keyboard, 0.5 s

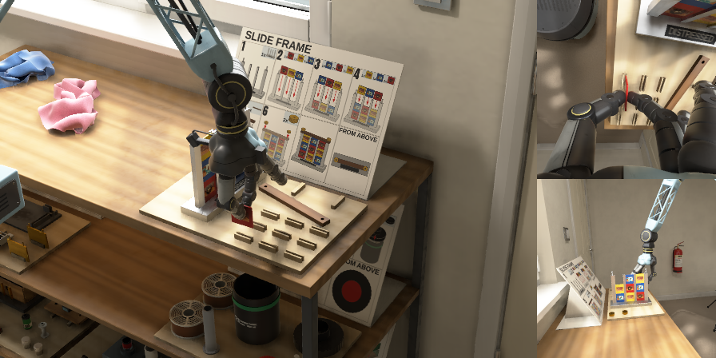R -84 978 1470, 5 100 7, 49 -9 86, 0, tips 0 -12 176, 30 113 166, 0 9 178, -30 107 171. Camera 1075, -2 53 85, 100 3 0

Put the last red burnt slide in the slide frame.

> a3 r99 w50 q31 index 0 -11 6 ring 0 -2 2
